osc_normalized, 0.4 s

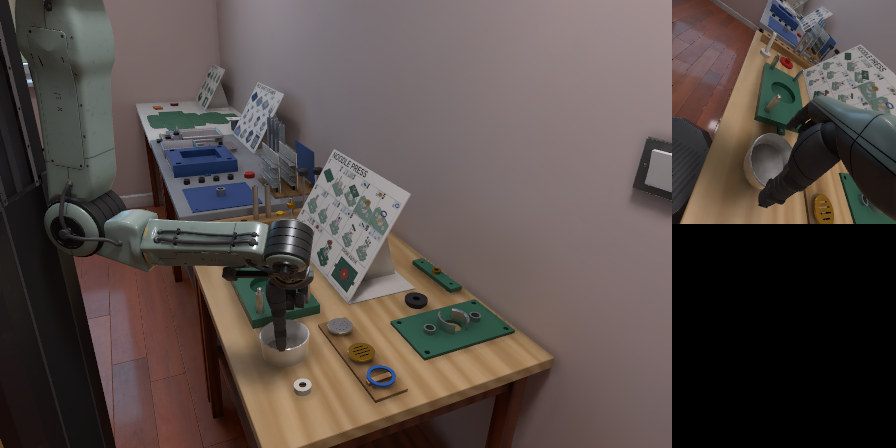R 339 63 836, 0 1 -100, 0 100 1, 79, tips 19 -11 148, 19 122 149, 8 53 89, -13 49 79. Base. Camera 391 -726 1397, 6 91 -40, 100 -5 3

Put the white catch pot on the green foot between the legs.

[0.001, -0.001, -0.011, 0.000, 0.000, 0.000, -0.38, 0.000, 0.000, 0.000, 0.000, 0.000, 0.000, 0.000, 0.000, 0.000, 0.000, 0.000, 0.000, 0.000, 0.000, 0.000]
